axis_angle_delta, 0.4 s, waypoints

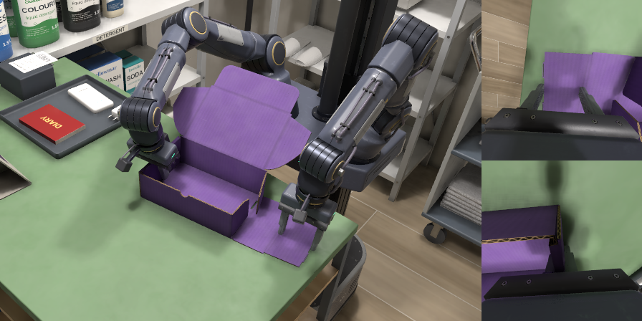R 565 -120 21, -32 -6 -94, 18 -98 0, 9. L 506 245 17, 1 -6 -100, 18 -98 6, 69. Base. Camera 1268 600 881, -64 -44 -63, -62 78 8

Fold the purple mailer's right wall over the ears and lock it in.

right position: -0.2 0.2 -0.3; rotation: 0.09 1.00 -0.03 1.3; gripper: 0.0
left position: 0.2 -1.5 3.5; rotation: -0.97 -0.23 -0.05 4.3; gripper: 6.6
